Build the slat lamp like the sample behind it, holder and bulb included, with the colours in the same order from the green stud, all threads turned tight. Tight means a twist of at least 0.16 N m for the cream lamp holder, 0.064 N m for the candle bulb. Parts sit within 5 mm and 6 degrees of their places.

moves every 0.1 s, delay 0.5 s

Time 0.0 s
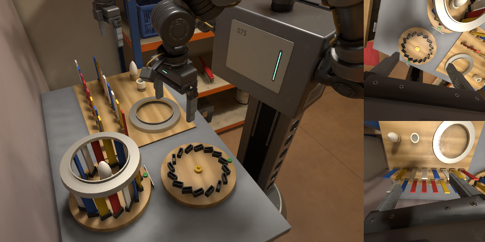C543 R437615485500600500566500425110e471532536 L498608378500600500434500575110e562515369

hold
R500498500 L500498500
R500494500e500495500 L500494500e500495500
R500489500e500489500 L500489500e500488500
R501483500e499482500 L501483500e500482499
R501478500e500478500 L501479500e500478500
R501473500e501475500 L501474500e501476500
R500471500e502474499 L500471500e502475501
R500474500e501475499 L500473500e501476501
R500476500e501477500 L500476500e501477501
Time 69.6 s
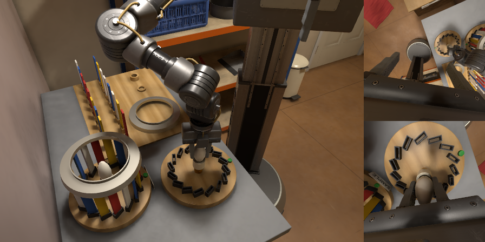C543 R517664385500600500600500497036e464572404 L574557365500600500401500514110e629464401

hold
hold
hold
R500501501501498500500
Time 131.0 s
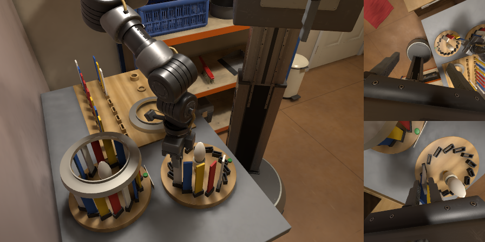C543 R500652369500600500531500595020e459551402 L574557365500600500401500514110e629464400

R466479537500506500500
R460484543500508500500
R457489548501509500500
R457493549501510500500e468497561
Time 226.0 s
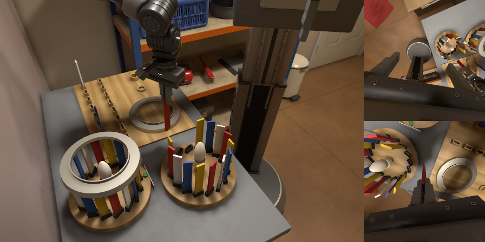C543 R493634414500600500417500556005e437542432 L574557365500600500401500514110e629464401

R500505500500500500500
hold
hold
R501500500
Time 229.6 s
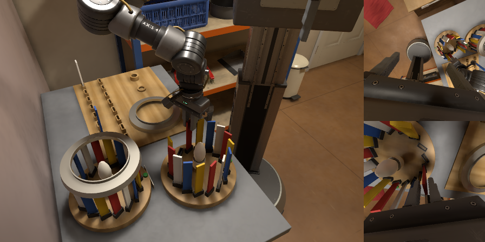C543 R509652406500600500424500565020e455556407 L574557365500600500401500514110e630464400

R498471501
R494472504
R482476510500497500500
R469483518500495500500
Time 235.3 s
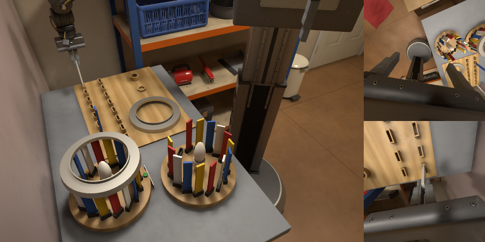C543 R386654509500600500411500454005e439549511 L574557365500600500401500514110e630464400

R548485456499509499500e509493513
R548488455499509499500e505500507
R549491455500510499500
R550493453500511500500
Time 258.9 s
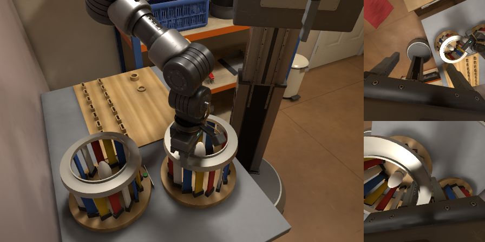C543 R507644364500600500457500410031e465545396 L574557365500600500401500514110e630464400

hold
R500499500
hold
hold
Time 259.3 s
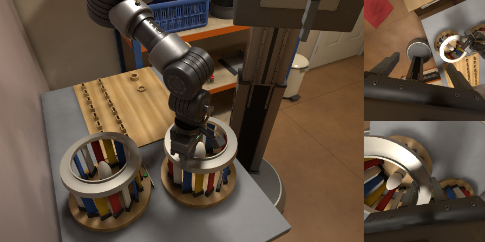C543 R507646364500600500457500410031e466546396 L574557365500600500401500514110e630464400

hold
hold
hold
R501500501500500500531
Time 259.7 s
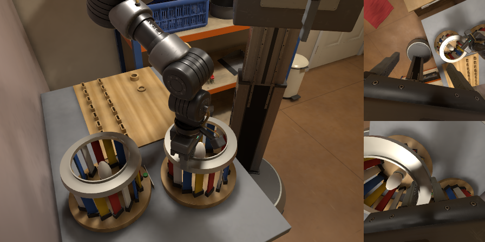C543 R507646364500600500457500410031e465546396 L574557365500600500401500514110e630464400

hold
R500500500
hold
R500500500
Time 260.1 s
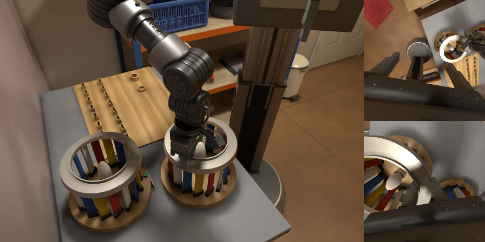C543 R507646364500600500457500410031e465546396 L574557365500600500401500514110e630464400

hold
hold
R500495500
R500487500500500500540
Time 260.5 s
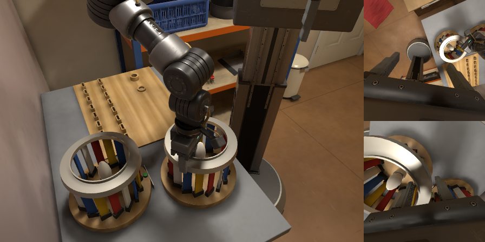C543 R507646364500600500457500410056e465546396 L574557365500600500401500514110e630464400

R500477500500500500540
R500469501500500500540
R502461503500500500540
R505456506500500500527e496468504
R509454511e501460503
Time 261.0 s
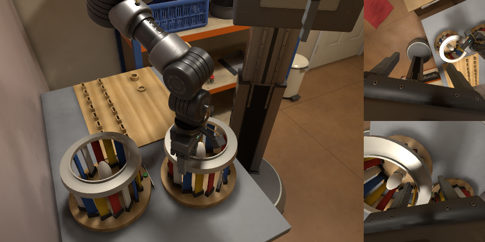C543 R507645364500600500457500410062e465546396 L574557365500600500401500514110e630464400

R512456516e502460504
R513463518e503467504
R513472518e504472503
R509484513e505479501
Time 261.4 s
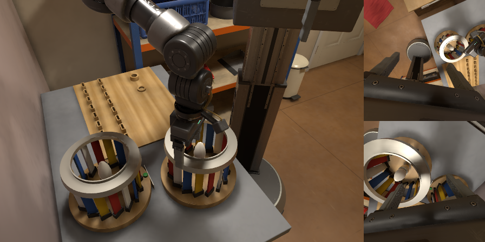C543 R507632364500600499457499410105e464539397 L574557365500600500401500514110e630464400

R504494506
hold
hold
hold
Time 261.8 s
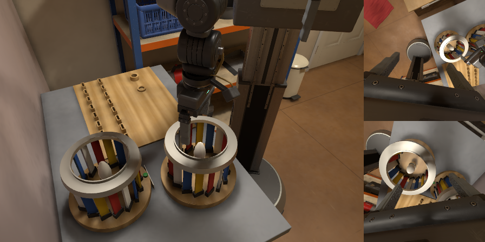C543 R512615370500600499457499410110e464524399 L575557365500600500401500514110e630464400

hold
hold
hold
hold
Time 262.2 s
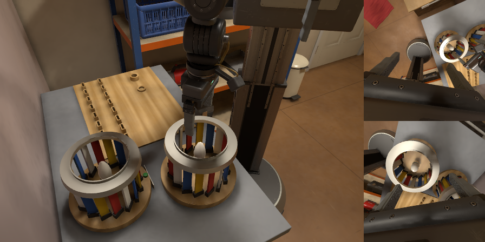C543 R513613373500600499457499410110e465518399 L575557365500600500401500514110e629464400

hold
hold
hold
hold
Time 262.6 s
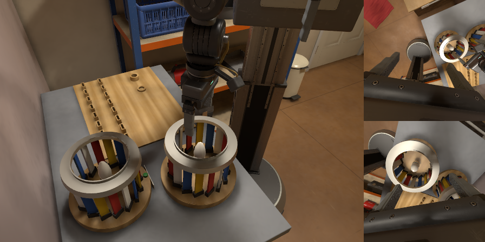C543 R513613373500600500457500410110e465519399 L575557365500600500401500514110e629464400

hold
hold
hold
hold
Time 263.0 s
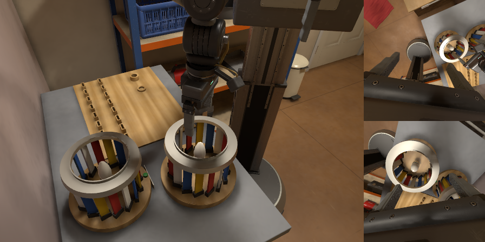C543 R513613373500600500457500410110e465519399 L574557365500600500401500514110e629464400

hold
hold
hold
hold
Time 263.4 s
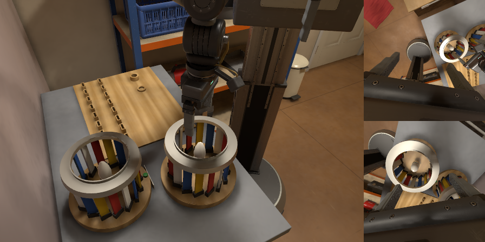C543 R513613373500600500457500410110e465519399 L574557365500600500401500514110e629464400

done
